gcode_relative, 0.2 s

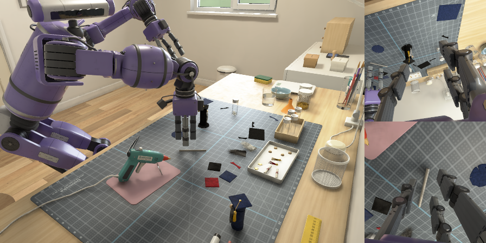R 554 -472 64, 0 0 -100, 19 98 0, 32. L 571 -82 263, 47 -35 -81, 70 71 9, 60. Camera 416 -1229 536, 15 87 -47, 98 -18 -2

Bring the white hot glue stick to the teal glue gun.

T1 G91 G1 X-0.3 Y-0.1 Z-2.9
T2 G91 G1 X-3.7 Y-7.3 Z-3.7 A-0.8 B-3.8 C-4.5 S60.5
